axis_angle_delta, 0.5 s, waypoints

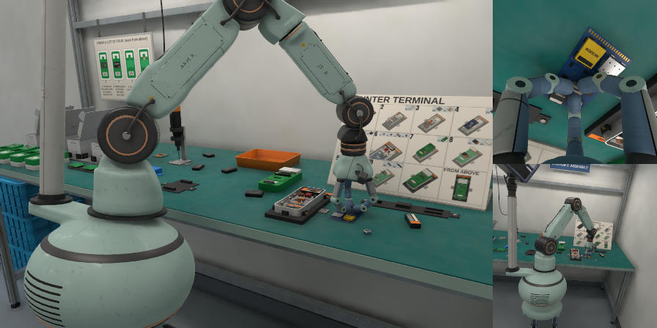R 313 -372 805, 1 -1 -100, -3 100 -1, 9, tips 0 -10 132, 11 6 132, -12 7 133. Base. Camera -577 -651 1172, 81 54 -25, 55 -84 -4

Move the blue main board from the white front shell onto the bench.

position: 0.0 0.0 -0.1; rotation: 0.54 0.84 -0.03 0.1; gripper: 2.5; thumb: 0.0 -1.0 0.0; index: 0.7 0.4 0.0; middle: -0.5 0.3 0.0
base: 0.0 0.0 0.0
